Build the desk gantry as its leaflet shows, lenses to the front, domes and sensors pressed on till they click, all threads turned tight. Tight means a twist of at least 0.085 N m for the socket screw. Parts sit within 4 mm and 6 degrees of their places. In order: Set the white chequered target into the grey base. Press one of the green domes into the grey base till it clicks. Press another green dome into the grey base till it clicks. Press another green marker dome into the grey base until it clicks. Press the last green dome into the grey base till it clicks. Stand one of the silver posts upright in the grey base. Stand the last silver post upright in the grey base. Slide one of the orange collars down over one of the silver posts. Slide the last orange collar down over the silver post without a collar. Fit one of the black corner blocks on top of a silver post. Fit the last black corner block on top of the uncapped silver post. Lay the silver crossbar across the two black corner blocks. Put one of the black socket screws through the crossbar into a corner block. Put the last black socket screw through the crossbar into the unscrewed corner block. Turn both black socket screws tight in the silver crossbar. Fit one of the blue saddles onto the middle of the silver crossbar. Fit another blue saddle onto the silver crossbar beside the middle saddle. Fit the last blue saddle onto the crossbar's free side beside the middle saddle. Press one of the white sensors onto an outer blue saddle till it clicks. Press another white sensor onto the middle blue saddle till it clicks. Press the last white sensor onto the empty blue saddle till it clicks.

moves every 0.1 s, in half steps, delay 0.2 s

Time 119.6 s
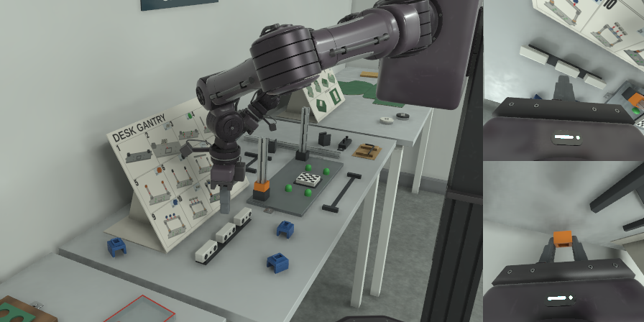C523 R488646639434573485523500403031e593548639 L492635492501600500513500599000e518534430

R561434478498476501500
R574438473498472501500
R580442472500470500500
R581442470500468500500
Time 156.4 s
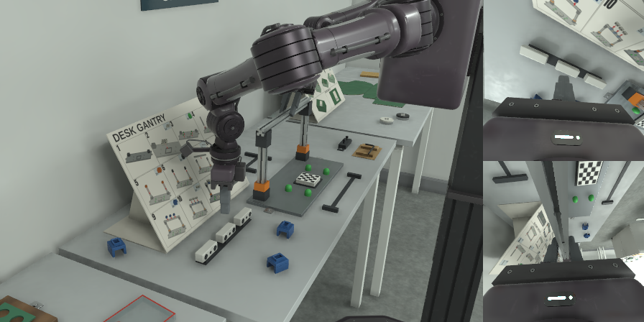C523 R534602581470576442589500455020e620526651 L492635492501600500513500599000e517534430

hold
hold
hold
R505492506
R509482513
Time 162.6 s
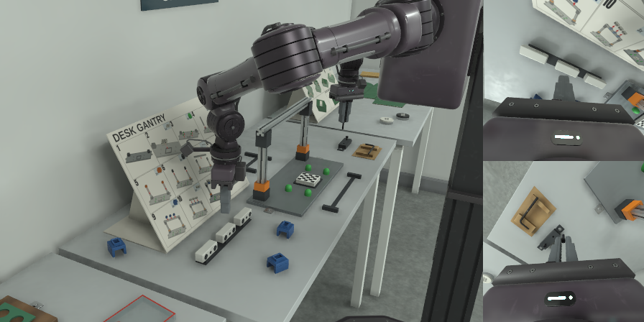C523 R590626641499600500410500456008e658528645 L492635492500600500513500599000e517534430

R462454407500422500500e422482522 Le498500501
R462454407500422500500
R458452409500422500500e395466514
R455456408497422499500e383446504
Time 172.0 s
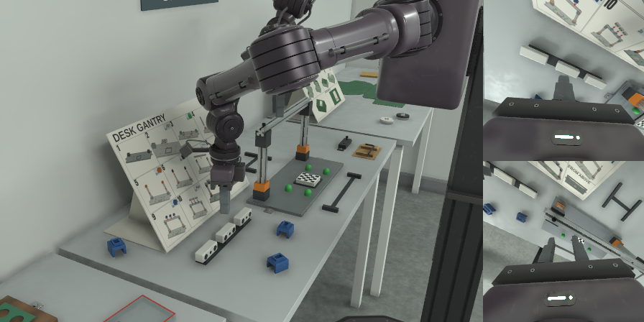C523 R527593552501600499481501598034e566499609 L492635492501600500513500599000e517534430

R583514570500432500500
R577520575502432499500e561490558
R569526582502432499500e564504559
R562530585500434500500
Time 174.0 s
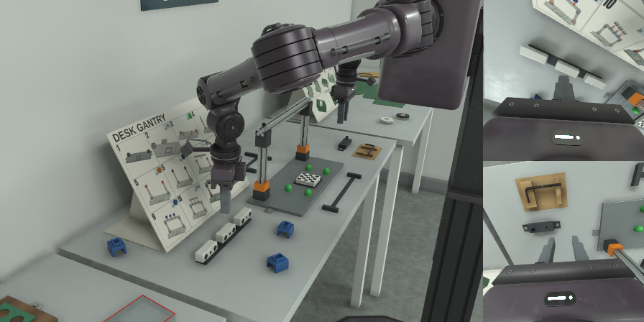C523 R593629648500600500464500407034e659528645 L492635492500600500513500599000e517534430

R534536561502452499500
R525530545502466499500
R515522526501478502500
R505514511501490502500
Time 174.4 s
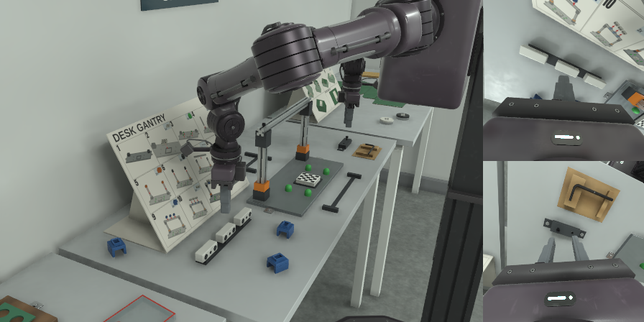C523 R600637662500600500497500400034e661529644 L492635492500600500513500599000e517534430

R503506501
hold
hold
hold
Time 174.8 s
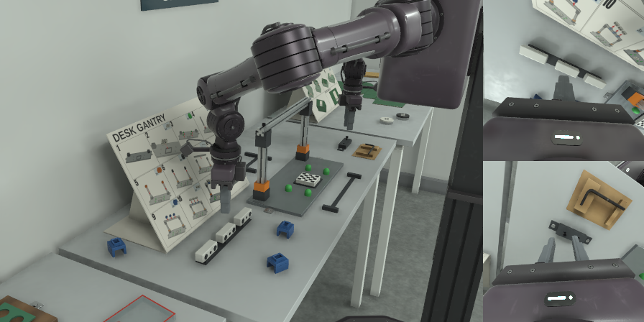C523 R601640664499600500504500400034e660529644 L492635492501600500513500599000e517534430

hold
R500498496
R499498494
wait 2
R502506499
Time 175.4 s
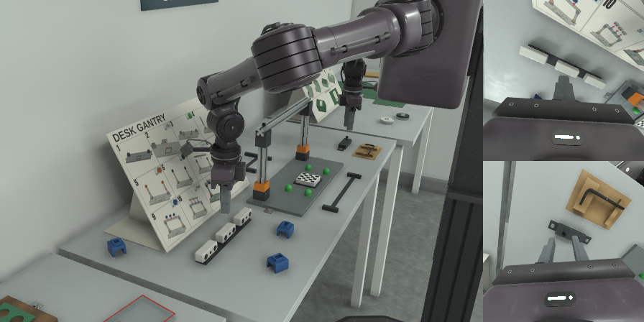C523 R601640664499600500504500400034e660529644 L492635492501600500513500599000e517534430

R501516497500498500500
R500528496
R500534496
R501528497
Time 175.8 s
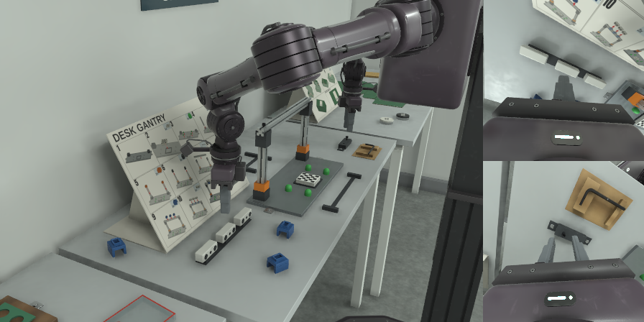C523 R601642663500600500505500400034e657529645 L492635492500600500513500599000e517534430

R501520497
R501510497502500499500
hold
hold
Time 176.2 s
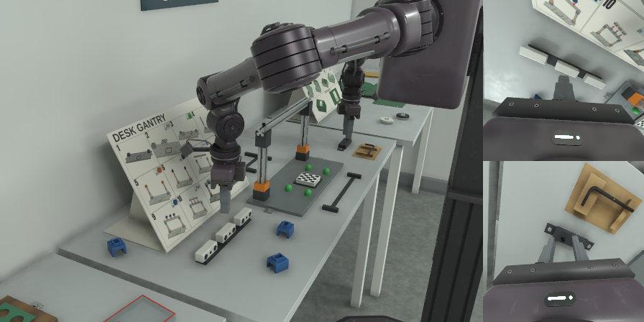C523 R601648663500600500505500400034e654529647 L492635492501600500513500599000e517534430

hold
R502498499500500500466
hold
hold
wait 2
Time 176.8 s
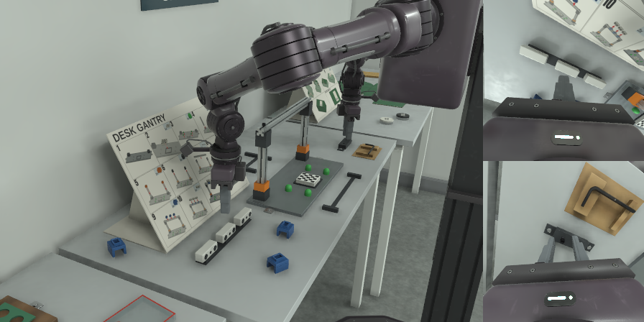C523 R601649663500600500505500400034e654529647 L492635492501600500513500599000e517534430

hold
hold
hold
R501492497
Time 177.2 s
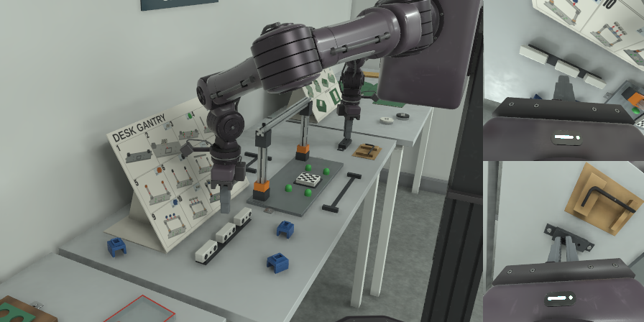C523 R601649663500600500505500400009e654529647 L492635492501600500513500599000e517534430

R501482497
R499468498
R497452495500496500500
R492436488500490500500
R483424480500482500500
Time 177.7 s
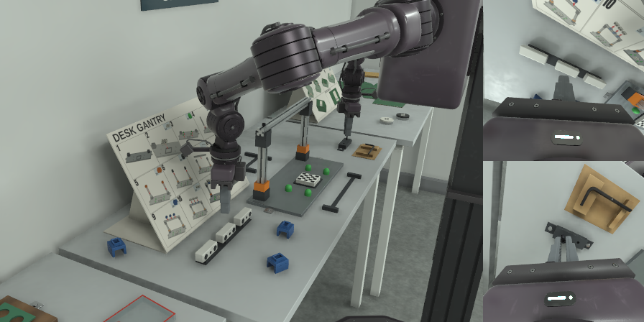C523 R600644663500600500505500400009e658529645 L492635492501600500513500599000e517534430

R471420470500470500500
R459420460499458498500
R450424451499450498500
R446428447500444500500
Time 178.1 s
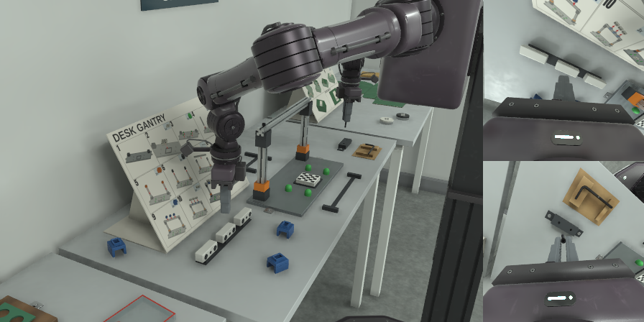C523 R596629659499600501519501402009e662529643 L492635492500600500513500599000e517534430

R445428445500442500500
R444428443499442498500
R446434447497444499500
R452442455498452501500e446462512
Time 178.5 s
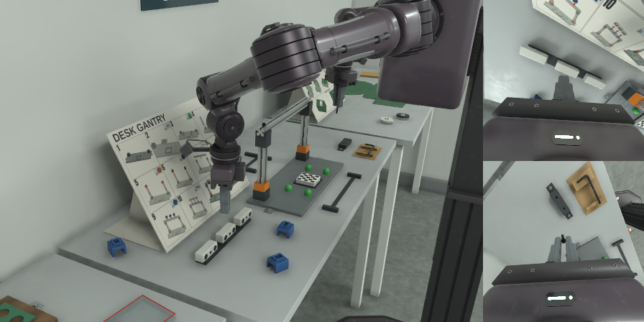C523 R583611647500600501562501422009e653525647 L492635492501600500513500599000e517534430

R458448458500458500500e449452510
R455444456500454500500e438450507
R448442446500446500500e429442502
R439448439500442500500e419432496
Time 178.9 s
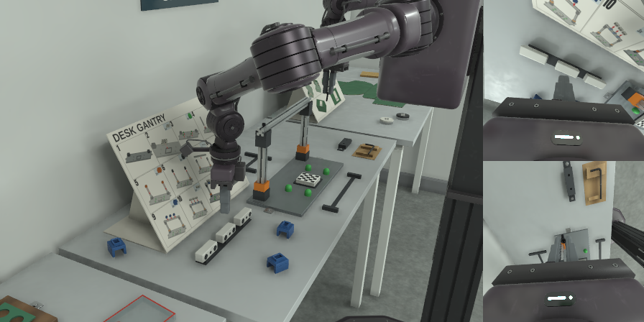C523 R572598636500600500586500450009e641516650 L492635492501600500513500599000e517534430

R438462440500444500500e418432488
R447482449498454501500e427452485
R458498458498464501500
R475506473498478501500
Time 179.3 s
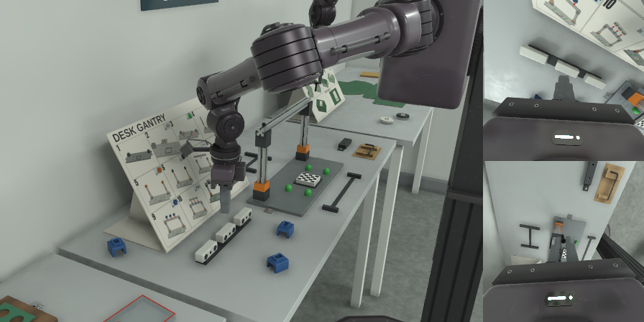C523 R560589625500600501599500485009e628505648 L492635492500600500513500599000e517534430

R489510488498490501500
R498506496
R502502499
hold
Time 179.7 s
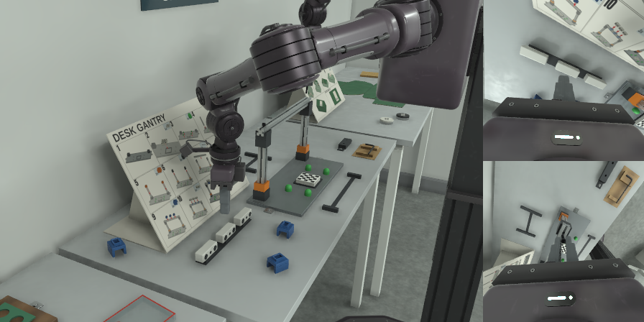C523 R553590619500600500600500505009e619501647 L492635492501600500513500599000e517534430

hold
hold
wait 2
R504500503500498500500
hold
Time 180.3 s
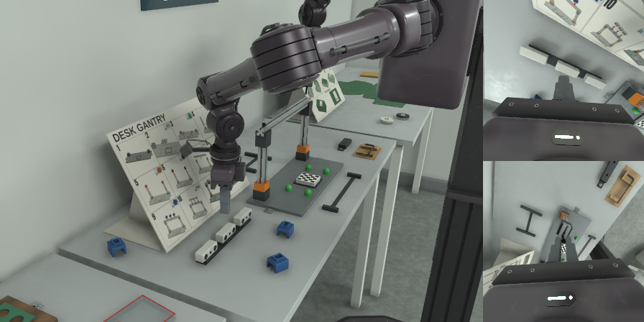C523 R553590619500600500600500504009e619501647 L492635492501600500513500599000e517534430

hold
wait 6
R504504498500502496500
R503510496500502491500
R503514496498500492500
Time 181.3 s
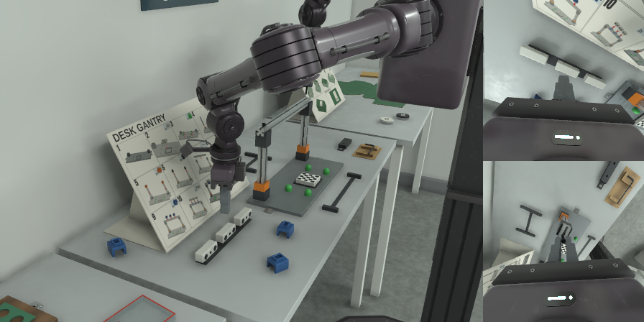C523 R553590619500600500600500505009e618501647 L492635492501600500513500599000e517534430

R504516498499500494500
R504516498
R504514500
R503512501
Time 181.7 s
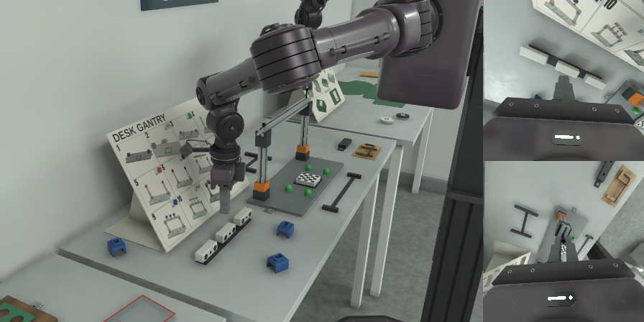C523 R554594619506600499600494504009e614502646 L492635492501600500513500599000e517534430

R503514501
R503514501
R503512501
R503508501
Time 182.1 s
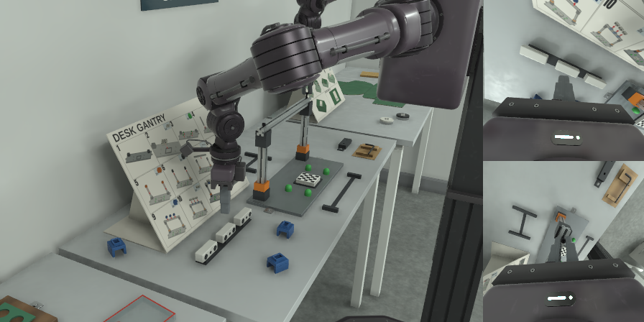C523 R554597619506600499600494504009e614503646 L492635492501600500513500599000e517534430

R504506500
hold
hold
hold
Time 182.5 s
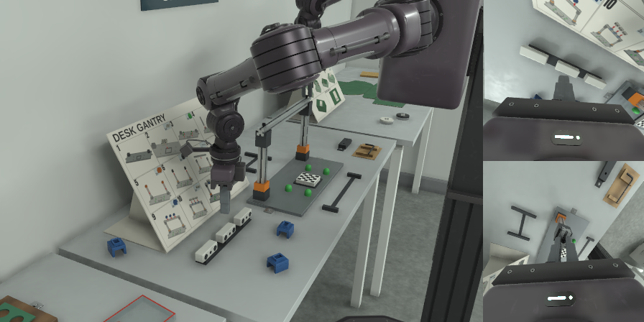C523 R554598619506600499600494504009e613504647 L492635492501600500513500599000e517534430

R503504501501500506500 L505490509500504500524
R502504499502508513500 L510478520500508500500
R503504501503546510500 L517462534501514502500
R503502501503588505500e504508503 L525450548498522501500
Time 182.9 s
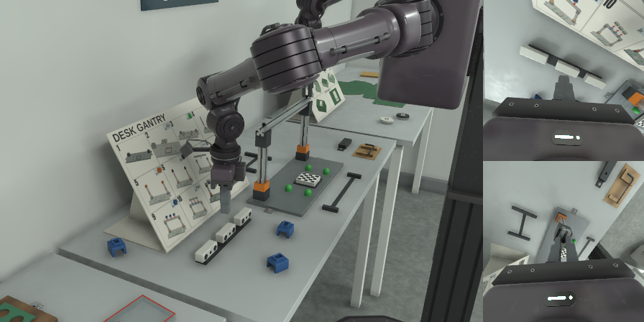C523 R554598619505600500600495504009e614504647 L492635492501600500514500599000e517534430

R503502501501606502500 L528438560498528501500
R501502502499610503500 L531430565500530500500e469474545
R503502501501610502500 L533428569500530500500e466454551
R504502500500610500500e493504499 L534426570500532500500e467440562
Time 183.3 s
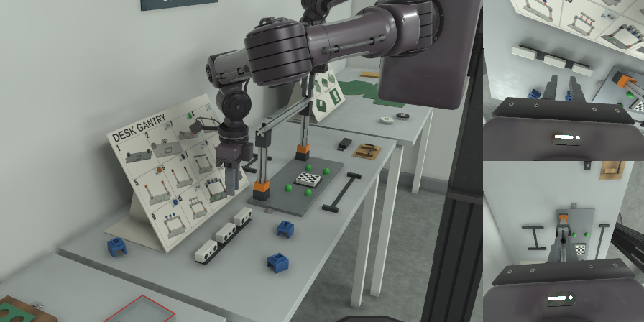C523 R554598619500600501588500452009e617506648 L497624502500600500530500596024e514532435

R503502501500612500500 L533426569499532498500e471428566
R503502501500612500500 L533428569499532498500e478422572
R504502500500610500500e496502502 L535430572500532500500e487416576
R504502500501610502500e496494497 L537436573500532500500e496412581
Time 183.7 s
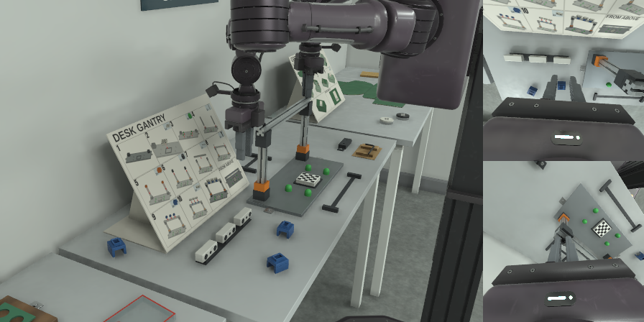C523 R554598619500600501523500403009e617507648 L503608518500600500552500586024e507519447

R504502498501610502500 L536448574500530500500e503426580
R504502498500612500500 L534464570500528500500e502458578
R503502501500612500500 L529484561500524500500e498482566
R502502499500610500500e495498498 L522500547502518499500
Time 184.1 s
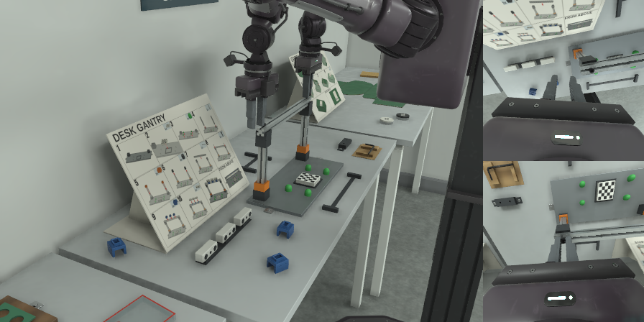C523 R554599619500600500443500418009e618507648 L511594534500600500571500571024e506501464

R501502497500610500500e494492496 L514508527502510499500
R503502496500610500500 L507508510500504500500
R504502498500610500500 L504504503500502500500
R504502498500612500500e493504499
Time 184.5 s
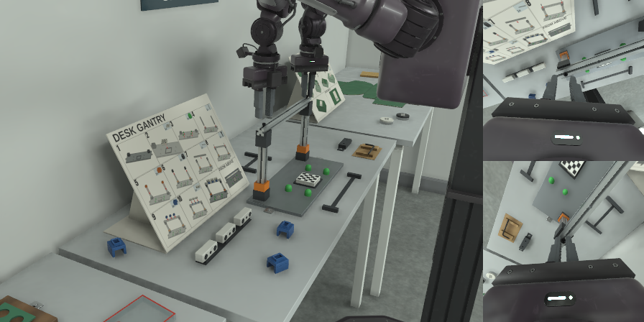C523 R554599619500600500401500487009e618507648 L516593545500600500580500560024e506499476

R504502498500612500500e491490496
R504502498500610500500 L501500497
R501502497500610500500e493502499
R501502497500610500500
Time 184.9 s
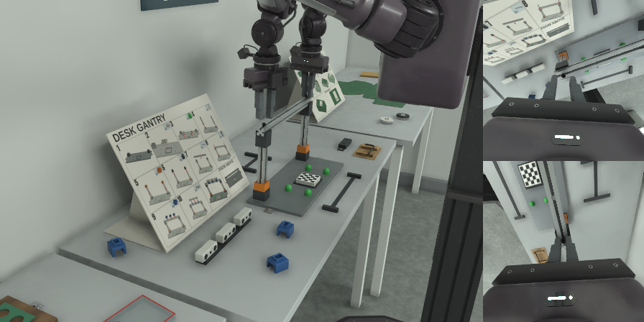C523 R554599619500600500431500572009e618508649 L516594546500600500580500559024e505499477

R502502499500610500500
R502502499500612500500e496508502
R502502499500612500500
R501502497500602500500e496500500
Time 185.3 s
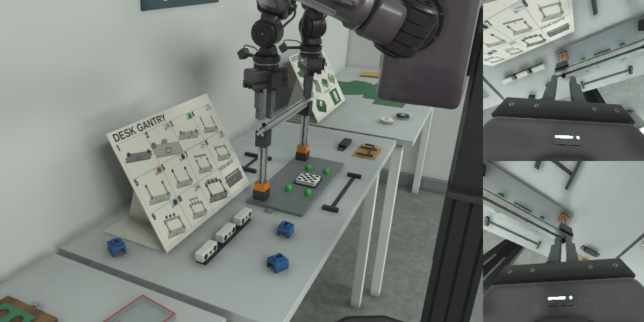C523 R554599619500600500497500600009e618509649 L516594545500600500580500559024e505500477

R502502499500564500500
hold
hold
R504502498500502500500
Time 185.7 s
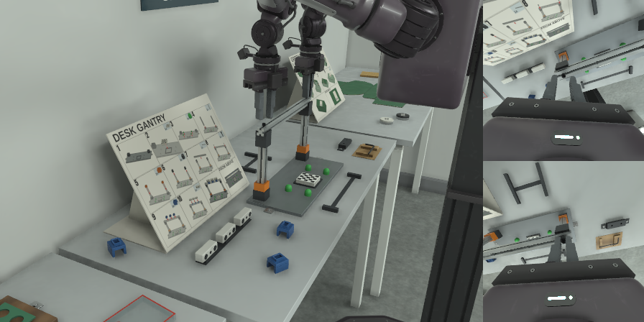C523 R554599619500600500562500579009e618509649 L516594545500600500580500559024e505500477

hold
hold
hold
hold
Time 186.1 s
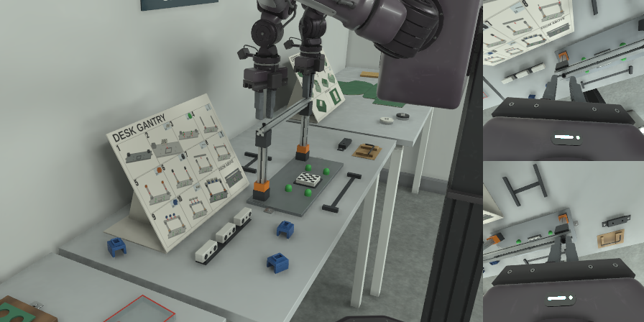C523 R554599619500600500563500578009e618509649 L516594545500600500580500559024e505500477

L501500497
L500500496
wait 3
R502500499500500500510 L502500499500496500495
R502500499500492500500 L502504499500492500500
R502500499502452499500e492492497 L502506499500488500500
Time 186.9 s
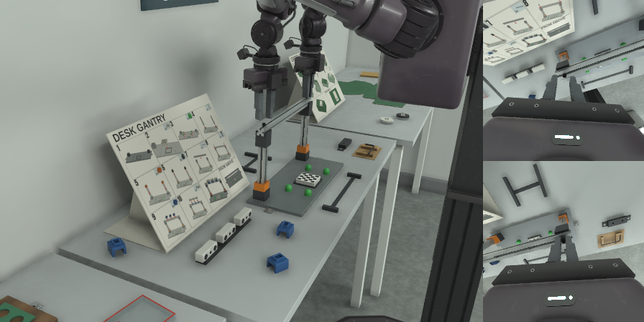C523 R554599619500600500563500578009e618509649 L516594545500600500580500560024e505500477

R502500499502408499500 L501508497500484500500
R501498497500388500500e494488496 L501510497502482499500
R501498497500386500500 L501510497502482499500
R501498497500386500500 L501508497501482502500
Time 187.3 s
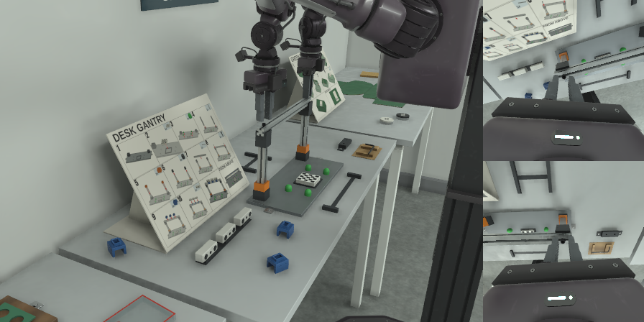C523 R554599619500600500531500595019e618508649 L516596545500600499575500566019e505501477

R503500496500384500500e493488495 L501508497501484502500
R501498497500384500500 L502508499500488500500
R501498497500386500500 L501504497500490500500
R502498499500386500500e493486495 L501502497500494500500
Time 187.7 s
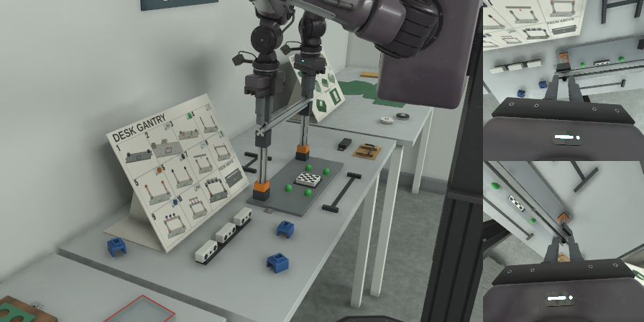C523 R554599619500600500446500584019e617506648 L516598545500600500565500576019e504503477

R502498499500386500500
R501498497500386500500
R501498497500386500500e493486495
R501498497501384502500
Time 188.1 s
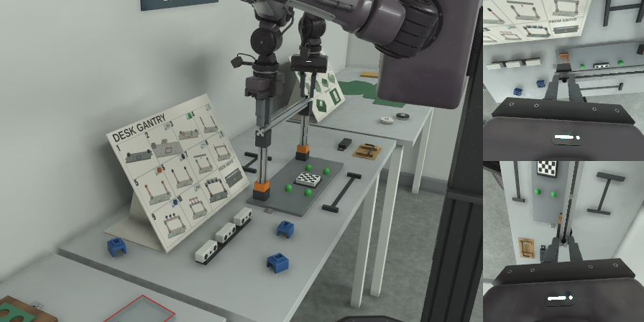C523 R554599619500600500400500502019e617503647 L516599545500600500562500579019e504504477

R503498496501384502500
R504498498500386500500
R502498499502386499500
R499498498500386500500
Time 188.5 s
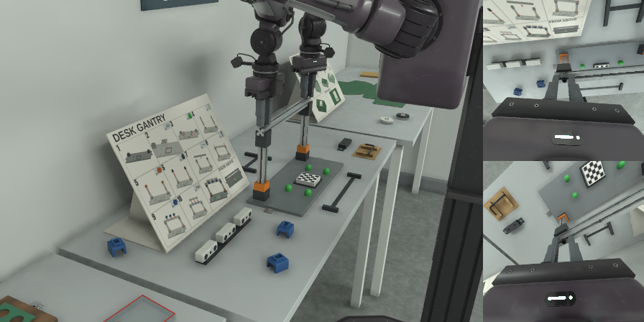C523 R554599619500600500427500432019e617501646 L516599545500600500562500579019e504504477

R501498497500384500500
R501498497500384500500e496506502
R501498497500386500500
R502500499500386500500
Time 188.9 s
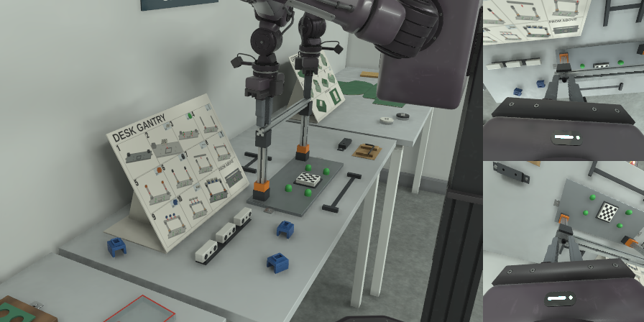C523 R554599619500600500505500400019e616500646 L515599545500600500562500579019e504504477

R502500499500386500500
R503498496500386500500e497510504
R501498497500384500500
R502498499500384500500
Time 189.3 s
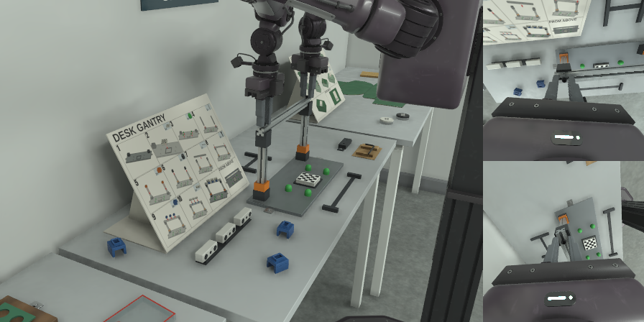C523 R554599619500600500586500449019e617501646 L516599545500600500562500579019e504504477

R502498499500394500500
R503498496500434500500
hold
R501498497
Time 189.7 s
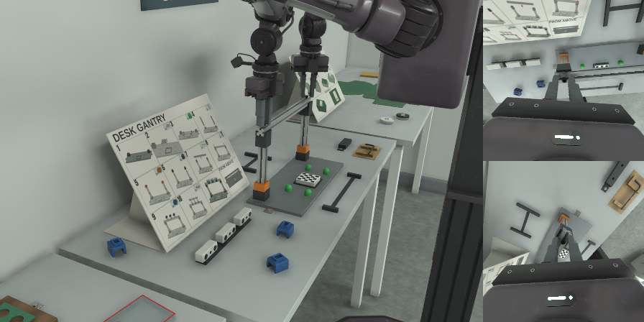C523 R554599619500600500598500521019e617501646 L516599545500600500562500579019e504504477

hold
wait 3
R500498496
hold
hold
